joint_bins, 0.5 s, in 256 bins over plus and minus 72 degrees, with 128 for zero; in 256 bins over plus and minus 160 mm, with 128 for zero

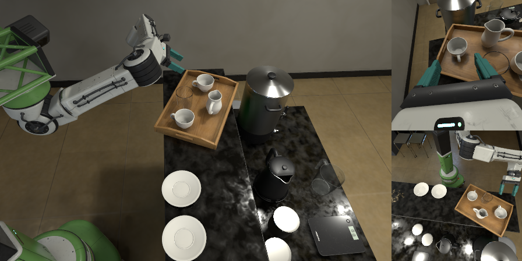R joints 41 111 -98 97 -122 91 103, 929 -70 172, 56 -57 -60, -71 -70 0, 80. Torso joints 573. Camera 225 -726 916, 48 37 -79, 64 -77 3

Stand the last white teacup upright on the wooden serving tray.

done
